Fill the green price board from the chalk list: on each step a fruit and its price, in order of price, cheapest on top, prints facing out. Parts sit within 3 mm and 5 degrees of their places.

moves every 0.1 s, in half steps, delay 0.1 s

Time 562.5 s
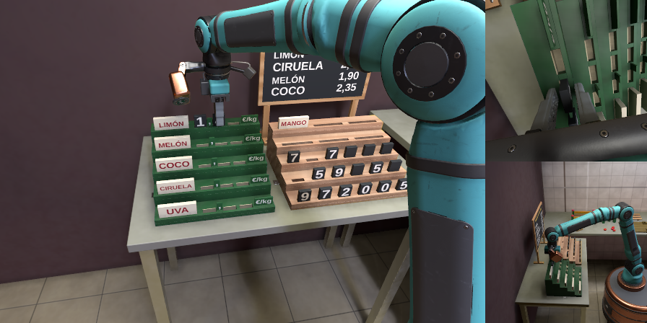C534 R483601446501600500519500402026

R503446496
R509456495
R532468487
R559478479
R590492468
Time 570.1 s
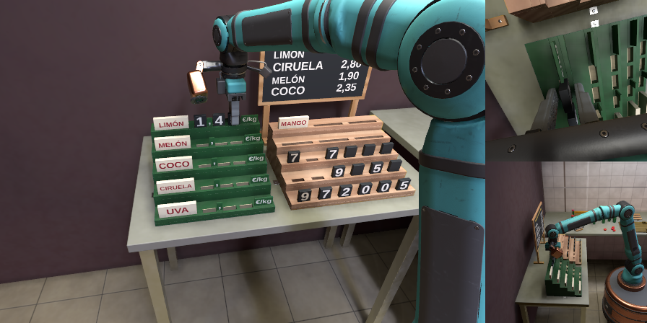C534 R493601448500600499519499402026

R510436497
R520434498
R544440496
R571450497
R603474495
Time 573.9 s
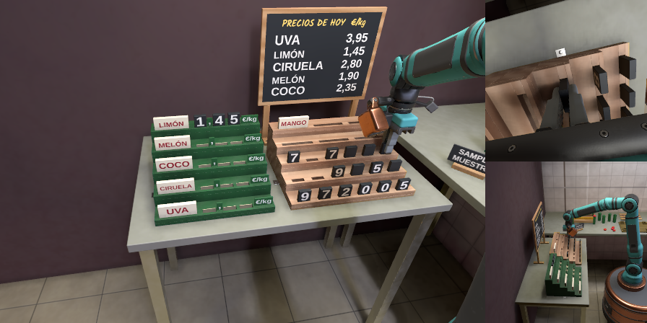C534 R606622446501600499519499402010

R496438497500502500500
R488422495500506500500
R468418495500520500500
R443422493500536500500
R416434489500556500500
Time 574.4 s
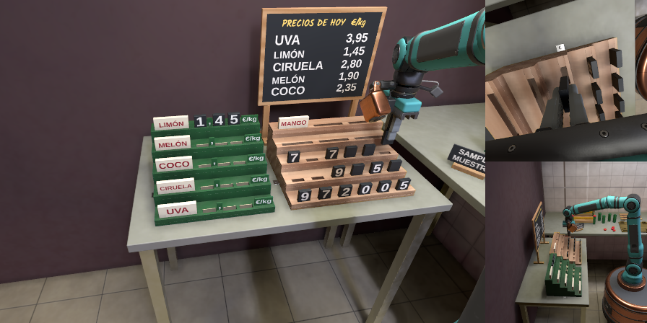C534 R604609446500600499514499401010

R395446485500570500500
R379458485501582502500
R372466484501586502500
R368474485501588502500
R367480483501590502500
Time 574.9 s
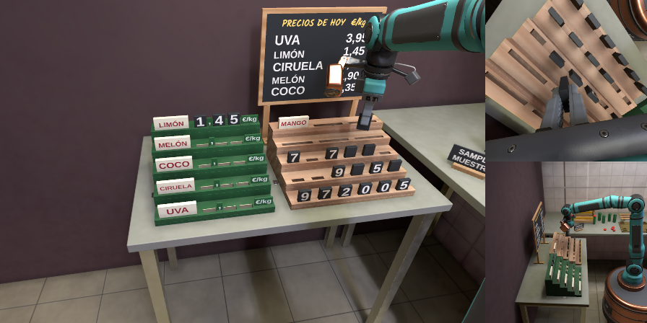C534 R581598443500600499460499408010

R365484484501590502500
R367486483501590502500
R366488485500590500500
R365492484500592500500
R365494484501592502500
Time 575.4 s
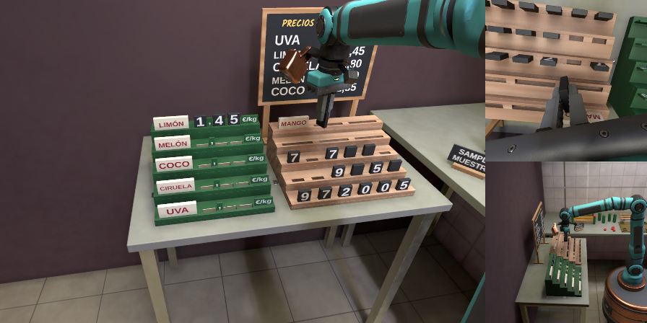C534 R553594440500600499413500450010

R367492483501592502500
R367492483501590502500
R367494483500590500500
R367496483500590500500
R368496485501592502500
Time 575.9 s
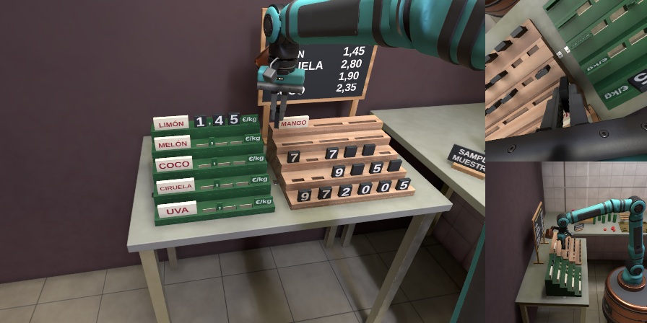C534 R520593437500600500404500527010

R367500483501592502500
R369502484501590502500
R371508483500588500500
R379510485500584500500
R396520487500572500500
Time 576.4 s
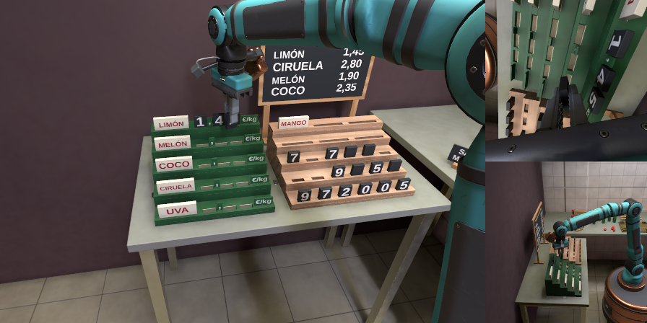C534 R489594433500600501445499583010

R418526488501556502500
R452536492499534503500
R479538496
R497538499
R503530498
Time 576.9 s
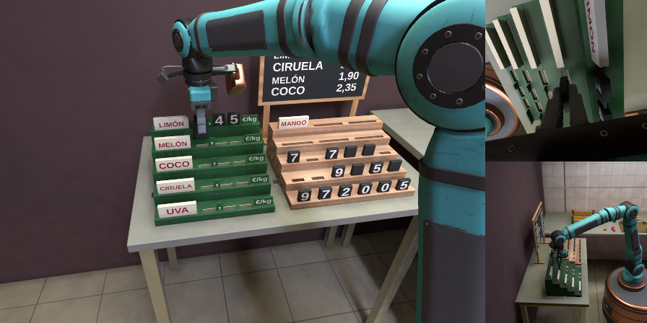C534 R472601432500600500481500598010

R503518496
hold
hold
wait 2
R502500499
R502504499
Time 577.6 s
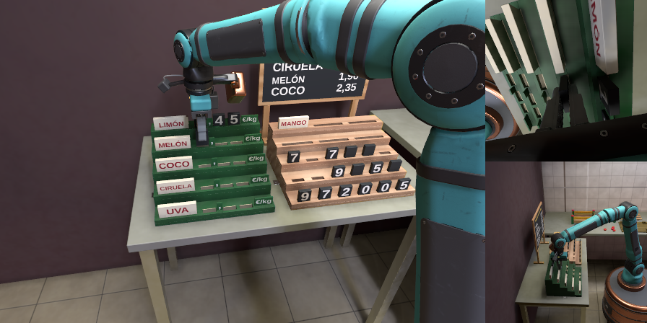C534 R472606431499600500481500598010

R502508499
R503510496
R503508496
R501510497
R502508499
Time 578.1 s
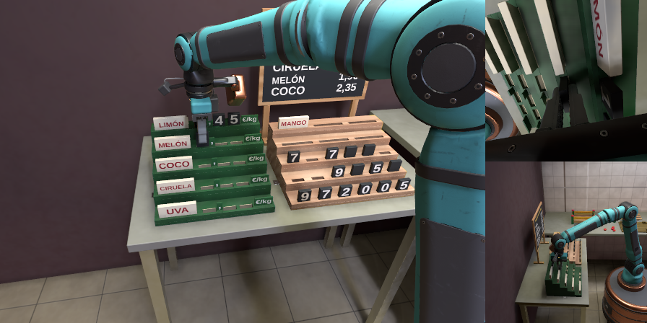C534 R473608431499600500481500598010

R502508499
hold
hold
hold
R501498497502500499516
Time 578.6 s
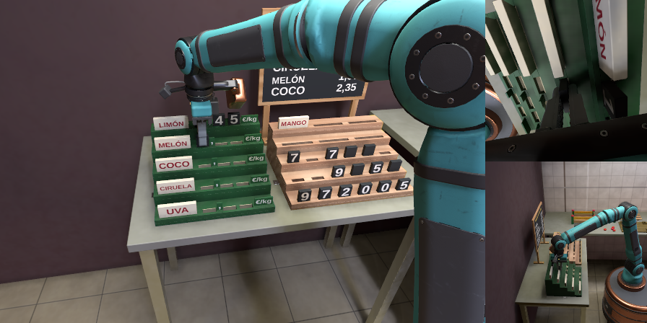C534 R473610432499600500481500598010

hold
hold
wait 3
R502476499
R502458499
R503448498
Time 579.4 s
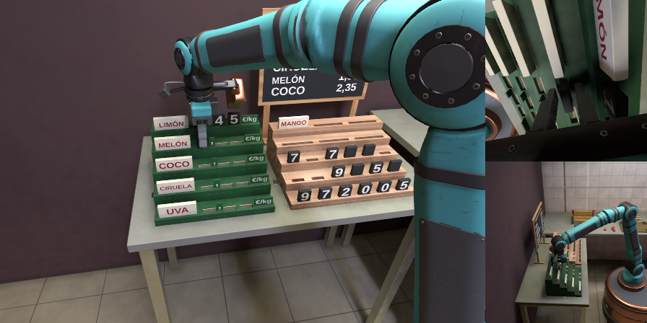C534 R473609432500600501481499598026

R511456496
R534468495
R559480495
R585492492
R603500491
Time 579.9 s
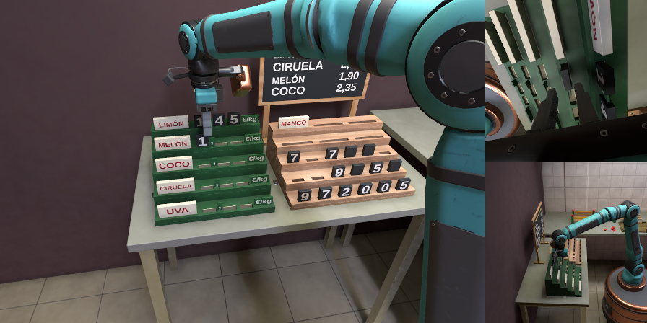C534 R476601431500600501481499598026

R618506489
R627512489
R633516488
R635518487
R633520488
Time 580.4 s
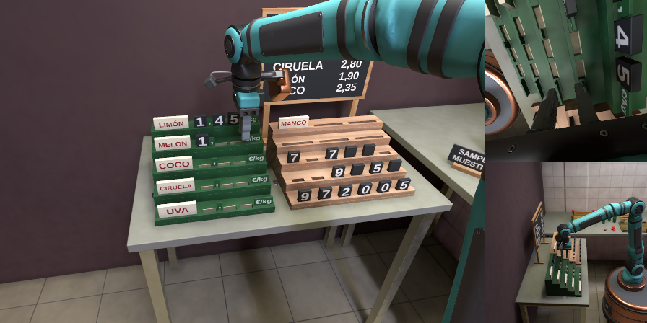C534 R504603429499600501481499598026

R633522488
R634524489
R634528489
R631530489
R629532490499500498500
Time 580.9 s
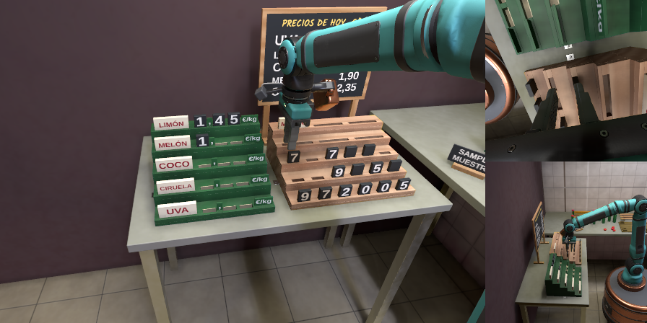C534 R534609427499600501481499598026

R625532490
R616536490
R596538492
R576542492
R545544495
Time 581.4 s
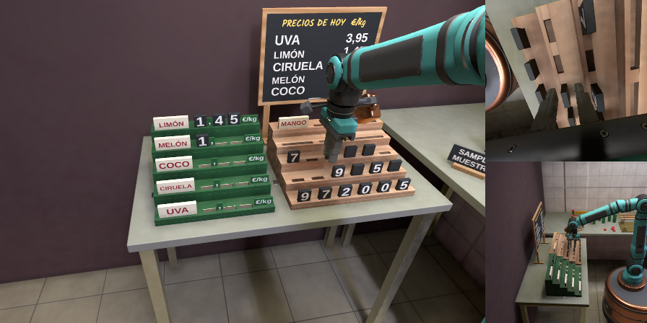C534 R561617425499600500481500598026

R521546497
R504544500
R500538500
R499522498
R501508497
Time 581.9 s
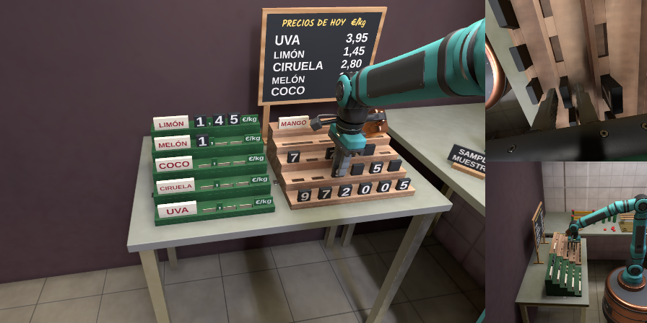C534 R567627425500600500481500598026

hold
hold
hold
R499498498501500502474
hold
hold
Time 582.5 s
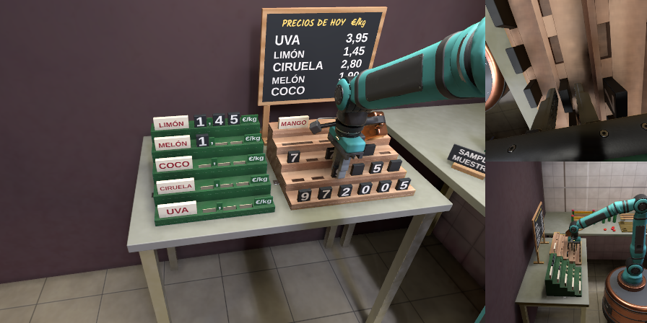C534 R567629425500600500481500598019

R502498499
hold
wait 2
R501480497
R497464499
R482448501
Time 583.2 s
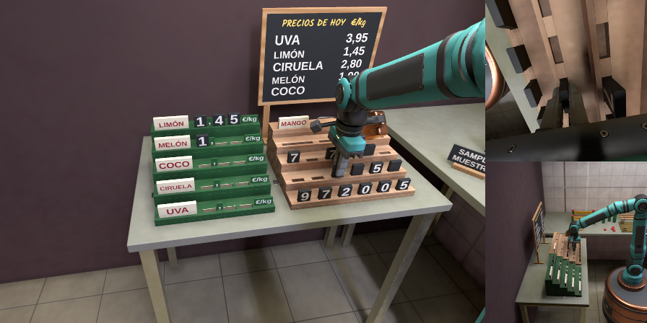C534 R567627425499600500481499598010

R463446503
R441444505
R423444506
R406444509
R396446510
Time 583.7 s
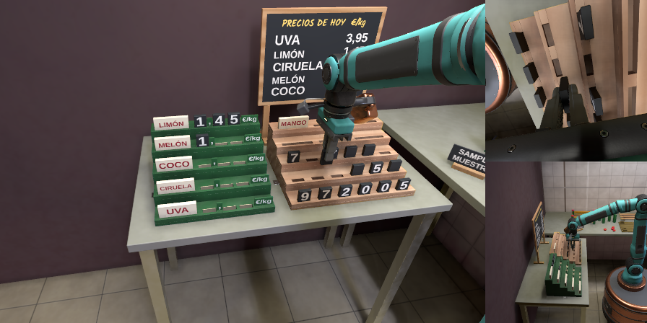C534 R557616426500600501481499598010

R387448511
R382450511
R376452512
R374456513
R373462514
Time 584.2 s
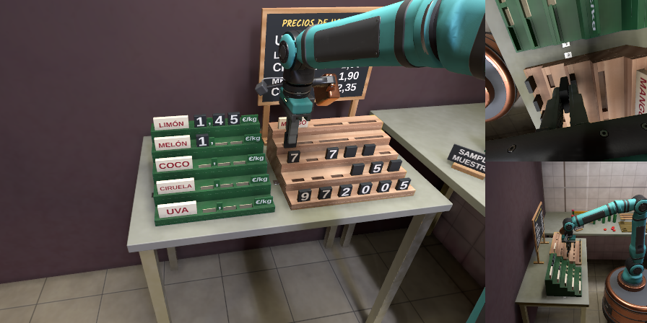C534 R531605429500600501481499598010

R372468512
R372476512
R373486511500500500500
R382498511
R396508510
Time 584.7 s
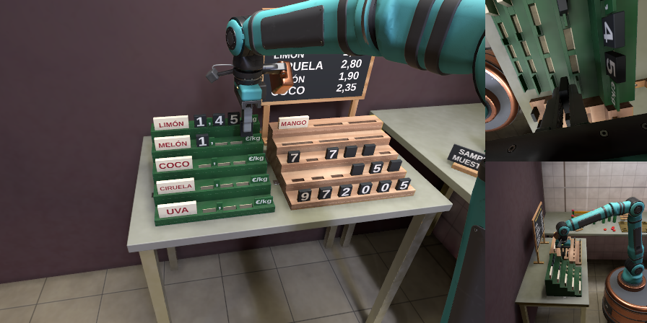C534 R499599432500600501481499598010

R426518507
R454524503
R478526501
R490524499
R499516498
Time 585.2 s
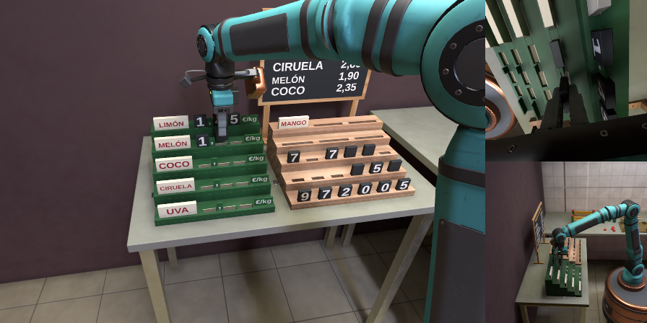C534 R485604434500600501481500598010

hold
hold
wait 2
R499500498
R499506498
R501508497
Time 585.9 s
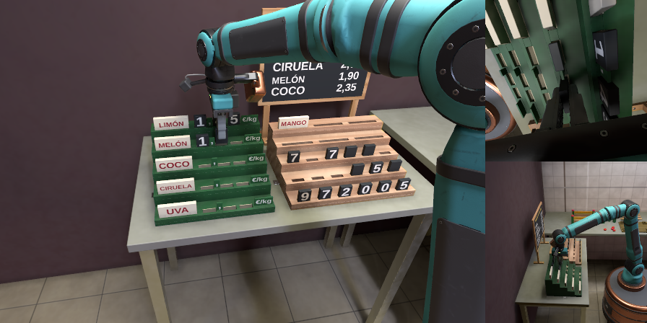C534 R485606434500600501481499598010

R502508499
R502506499
R502508499
R501508497
R501508497
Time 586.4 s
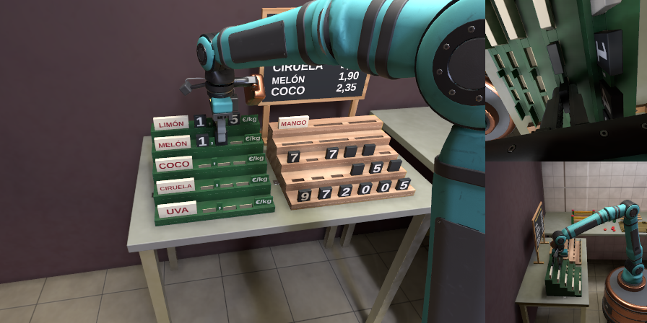C534 R485608434500600500481500598010

hold
hold
hold
R501498497500502500516
hold
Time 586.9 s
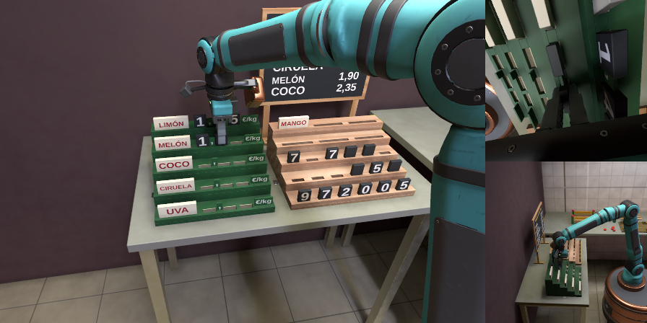C534 R485610434500600501481499598010

hold
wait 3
R502476499
R503454498
R510436497
R519436494
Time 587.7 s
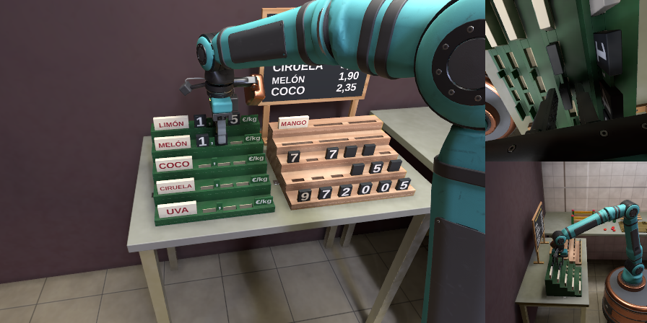C534 R485607434500600500482500598026

R544444489
R571458483
R600482478
R618504473
R627520473500498500500
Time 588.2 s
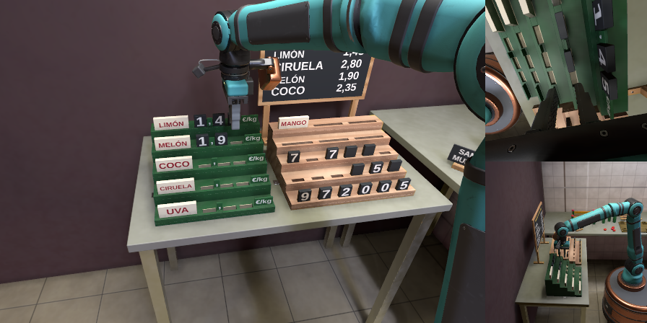C534 R497596432500600500482500598026

R630524471
R630528474
R630530474
R630532474
R629532472
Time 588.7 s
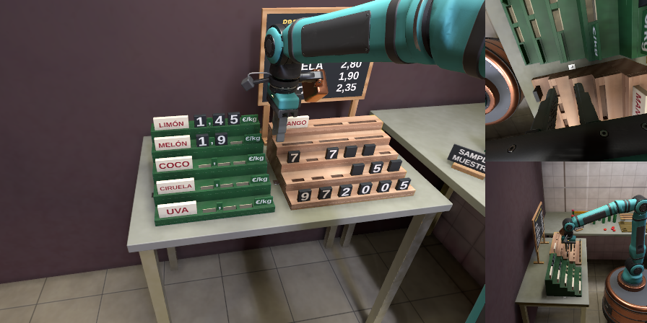C534 R526602426499600500481500598026

R629532472
R629534472
R629536472
R627540473
R626544475
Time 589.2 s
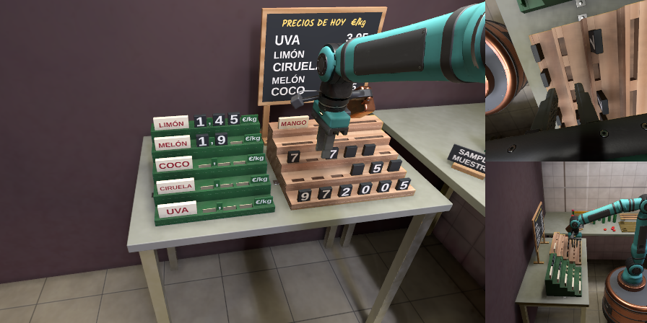C534 R555611420499600500481500598026

R622548476
R606554477
R586560482
R553566489
R525568495
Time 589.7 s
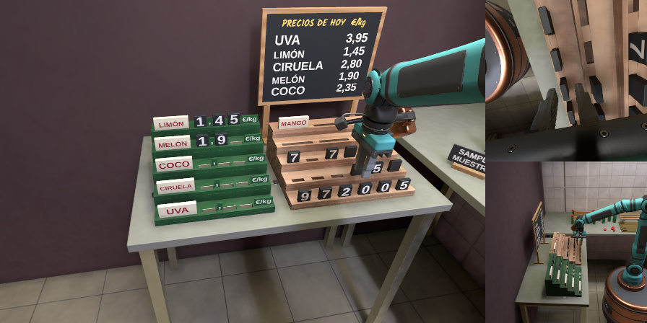C534 R578621415499600500481499598026

R505558497500500500500
R500544500
R499524498
hold
R501500497
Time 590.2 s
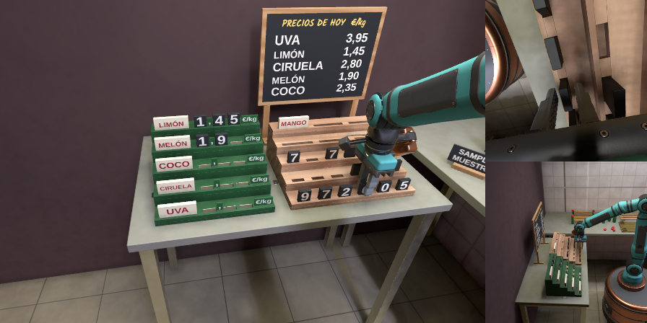C534 R583634414499600500481500598026

hold
hold
R500498500500500500474
hold
hold
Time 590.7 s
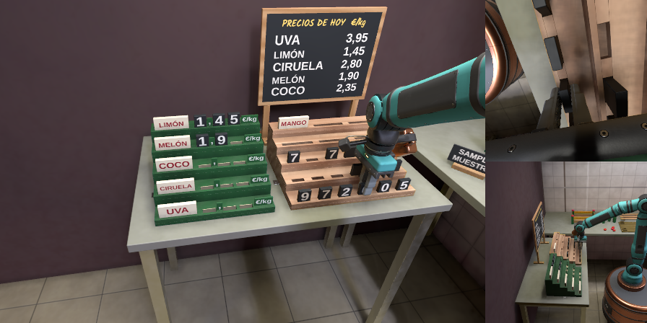C534 R583635414499600500481500598015

hold
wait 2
R501480497
R499462498
R489436501
R475422505
